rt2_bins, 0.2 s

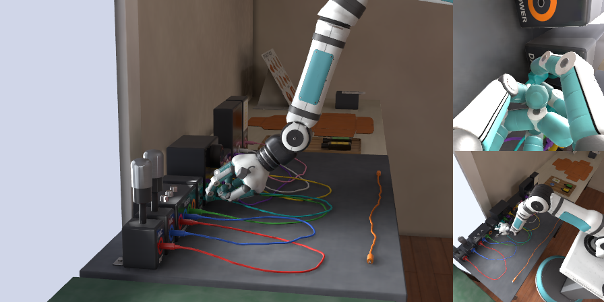R 744 109 36, 76 3 -64, 29 -91 30, 21, tips 0 17 121, 19 -9 145, 6 17 144, 17 -12 100, 23 8 77. Base. Camera 407 1730 519, 18 -96 -21, -98 -19 0

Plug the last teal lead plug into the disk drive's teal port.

0 128 128 129 128 127 128 214 128 128 128 128 128 128 128 128 128 128 128 128 128 128 128 128 128 128
